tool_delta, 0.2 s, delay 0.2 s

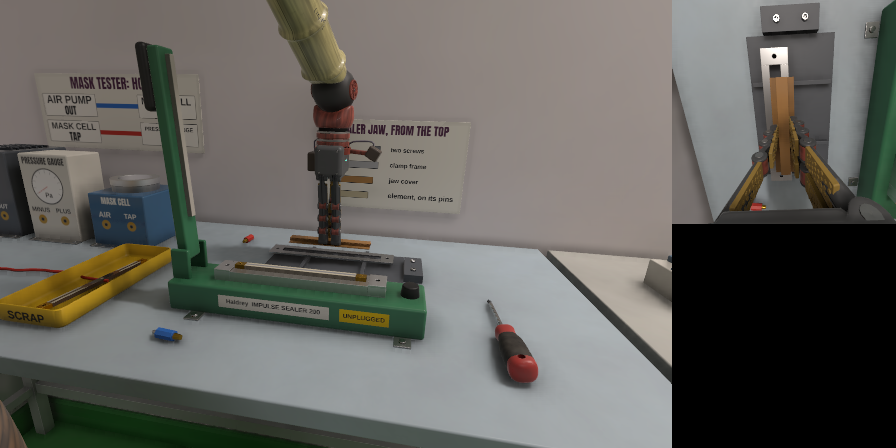R -4 231 712, 0 100 1, -19 1 -98, 16. Base. Camera 296, 1 29 96, 100 -3 0

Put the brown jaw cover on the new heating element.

R496590456500500500484 B500500500
